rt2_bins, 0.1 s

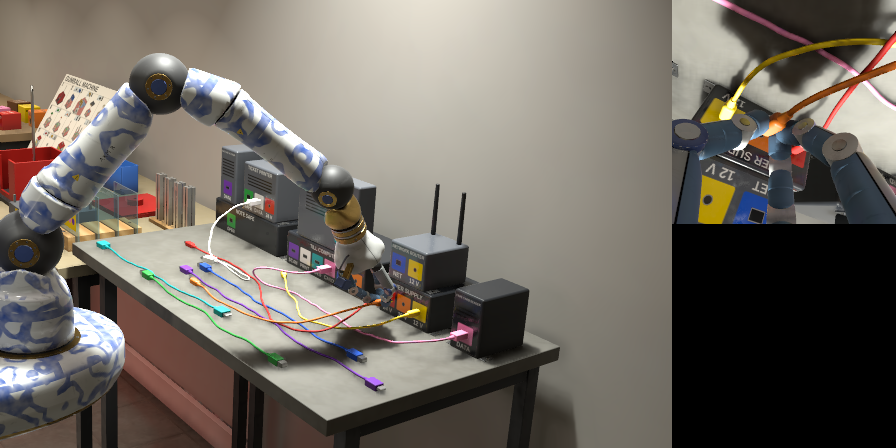R 611 -238 61, 48 1 -88, -4 100 -1, 4, tips 0 -20 145, 1 1 146, -7 0 149. Base. Camera -424 -1419 653, 59 75 -28, 80 -60 6

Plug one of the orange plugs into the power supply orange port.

0 130 128 123 128 128 128 165 128 128 128 128 128 129 128 128 129 128 128 128
